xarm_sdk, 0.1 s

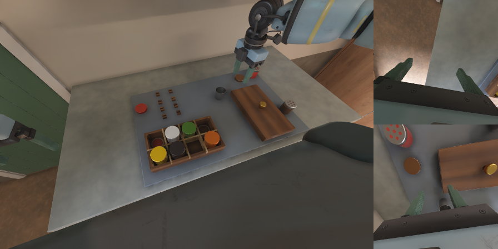R 572 -387 95, -1 0 -100, -100 -7 1, 58. L 455 337 119, -1 0 -100, 0 -100 0, 110. Base. Head -19 58. Camera 204 -22 456, 50 -17 -85, -32 -95 0
right.set_servo_cartesian([572.0, -387.1, 94.8, 179.2, 0.1, -85.9])
right.set_gripper_position(447)
left.set_servo_cartesian([454.7, 336.8, 119.1, 179.9, 0.4, 0.0])
left.set_gripper_position(850)
base.move(0.0, 0.0, 0.0)
head.move(-18.9, 58.2)

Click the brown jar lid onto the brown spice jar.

right.set_servo_cartesian([608.4, -422.7, 93.8, 179.5, -0.2, -85.8])
left.set_servo_cartesian([454.9, 337.1, 118.9, 179.9, 0.5, 0.0])
base.move(-0.1, -0.2, 0.0)
